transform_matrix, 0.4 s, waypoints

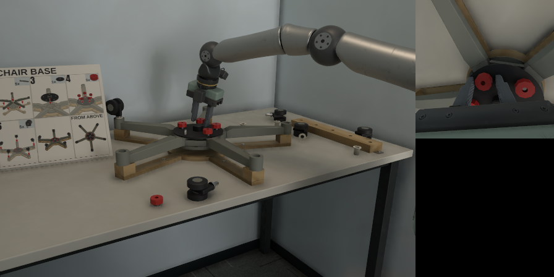R 818 -70 87, 23 -5 -97, -97 -6 -23, 39. Camera 75 974 427, 54 -79 -30, -82 -57 1
matrix: 0.048 -0.972 0.229 0.818 -0.997 -0.061 -0.051 -0.070 0.064 -0.226 -0.972 0.087; gripper: 0.039

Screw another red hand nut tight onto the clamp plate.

matrix: 0.768 -0.595 0.236 0.818 -0.600 -0.798 -0.058 -0.071 0.223 -0.098 -0.970 0.085
